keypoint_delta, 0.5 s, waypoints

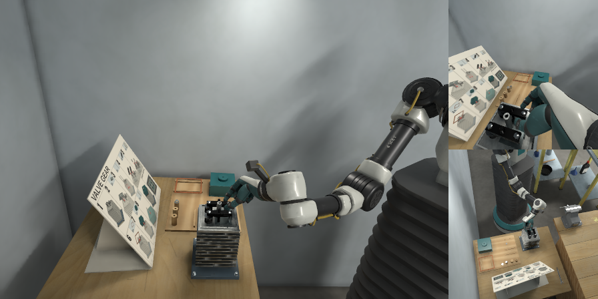R 49 498 676, -63 78 0, -5 -5 100, 12, tips 15 28 125, 15 66 126, 7 43 71, -10 41 64, -22 40 57. Base. Camera 698, 3 43 90, 100 -8 0

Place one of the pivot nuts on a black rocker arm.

R506474502500502504500502495t500500500i500500500m500500502r500499502l500500502 B500500500
